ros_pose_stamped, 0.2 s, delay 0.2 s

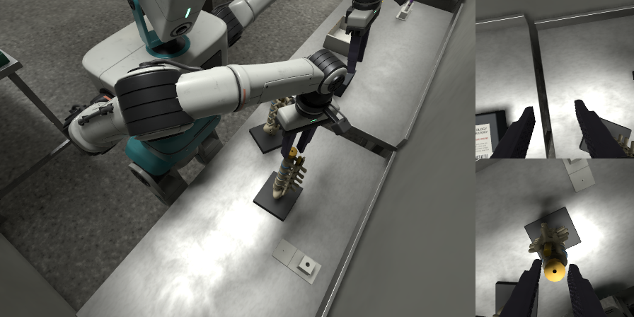R 417 53 314, 0 0 -100, -55 -83 0, 37. L 425 420 365, 25 0 -97, 0 -100 0, 56. Base. Camera 495 -337 873, -28 43 -86, 82 58 2
right_pose: {position: {x: 0.4172, y: 0.0528, z: 0.3139}, orientation: {x: 0.958, y: -0.287, z: -0.001, w: 0.001}}
right_gripper: {position: 0.0370}
left_pose: {position: {x: 0.4254, y: 0.4197, z: 0.3651}, orientation: {x: -0.992, y: -0.001, z: -0.126, w: 0.000}}
left_gripper: {position: 0.0564}
base: {forward: 0.0000, left: 0.0000, turn_left: 0.000}

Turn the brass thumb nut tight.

right_pose: {position: {x: 0.4176, y: 0.0527, z: 0.3141}, orientation: {x: 0.986, y: 0.164, z: -0.001, w: 0.001}}
left_pose: {position: {x: 0.4255, y: 0.4194, z: 0.3653}, orientation: {x: -0.992, y: -0.001, z: -0.126, w: 0.000}}
base: {forward: -0.0001, left: 0.0000, turn_left: 0.000}
